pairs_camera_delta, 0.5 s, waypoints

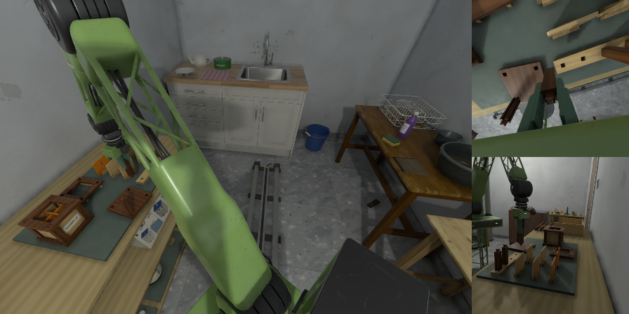R -506 43 913, 0 76 65, 28 -62 73, 21. Base. Camera 767, 0 -76 -64

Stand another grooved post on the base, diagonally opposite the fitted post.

position x=-15 y=+53 z=-12 rotation rx=-0.2 ry=+2.0 rz=+1.6 grip=-21
